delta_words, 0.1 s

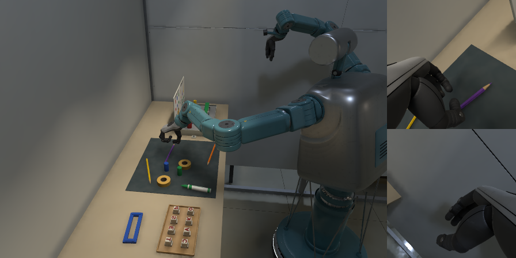R 389 415 1449, 0 100 0, -4 0 100, 29, tips 15 25 125, 21 69 125, 4 69 125. L -113 733 1127, 0 100 1, 98 0 -20, 7, tips 18 -31 106, 18 -63 107, 6 -43 74. Base. Camera 776, 0 50 87, 100 1 0

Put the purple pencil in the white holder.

R tipaway 0 close 1t500500500i500500500m500500500 L down 9 tipnear 1 cw 1 open 1t500501500i500499500m500500501 B500500500
